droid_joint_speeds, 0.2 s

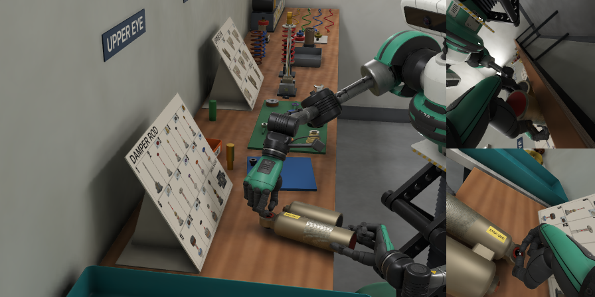R joints 77 4 -57 66 47 -68 10, 642 90 40, 0 0 -100, 77 64 0, 2, tips 18 33 105, 19 58 107, 6 44 73, -10 40 66, -21 39 59. L joints 27 37 -2 76 -55 96 0, 521 238 31, 62 -78 0, 78 62 3, 49, tips 15 -14 124, 23 -78 125, 6 -76 126, -10 -43 56, -22 -42 51. Torso joints 174. Base. Camera 1161 1252 767, -30 -87 -40, -94 33 0

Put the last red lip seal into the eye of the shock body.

[0.00, 0.00, 0.00, 0.00, 0.00, 0.00, 0.00, 1.00, 0.000, 0.003, 0.001, 0.000, -0.002, 0.000, 0.002, 0.000, -0.010, 0.000, -0.002, -0.010, -0.001, 0.000, -0.006, 0.00, 0.00, 0.00, 0.00, 0.00, 0.00, 0.00, 0.65, 0.000, 0.000, 0.000, 0.000, 0.000, 0.000, 0.000, 0.000, 0.000, 0.000, 0.000, 0.000, 0.000, 0.000, 0.000, 0.000, 0.000, 0.000, 0.00]
